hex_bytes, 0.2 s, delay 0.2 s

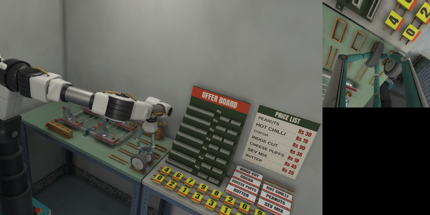R 37 901 1220, 0 100 0, -49 0 -87, 24, tips 0 -24 199, 13 9 198, -13 10 198. Base. Camera 981, 6 45 89, 99 -13 0

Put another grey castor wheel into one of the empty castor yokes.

6CA7FB640800800800F5E800800800800800800800800800800800800
